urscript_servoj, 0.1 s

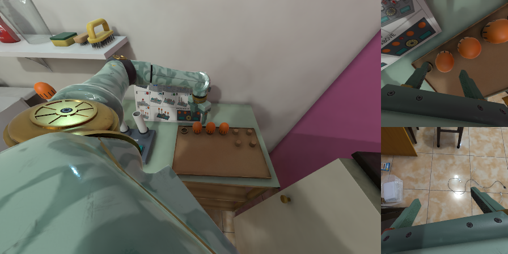R joints -20 1 54 29 118 21 118, -203 -455 516, -41 -42 -81, -84 51 16, 110. L joints 79 66 -91 93 108 -88 57, 459 411 900, -1 0 -100, 4 -100 0, 68. Torso joints 359. Base. Head 50 49. Camera 109 60 1393, 43 50 -75, 76 -65 0
servoj([-0.3473, 0.0143, 0.9445, 0.5109, 2.0580, 0.3590, 2.0557]) # right
rq_move(0) # right
servoj([1.3704, 1.1508, -1.5828, 1.6215, 1.8805, -1.5410, 0.9862]) # left
rq_move(97) # left
set_torso([0.359])
set_base([0.000, 0.000, 0.0000])
set_head([0.8671, 0.8508])

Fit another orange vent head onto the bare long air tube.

servoj([-0.3509, 0.0093, 0.9447, 0.5240, 2.0748, 0.3630, 2.0359]) # right
servoj([1.3657, 1.1364, -1.6207, 1.6020, 1.8555, -1.4861, 0.9665]) # left
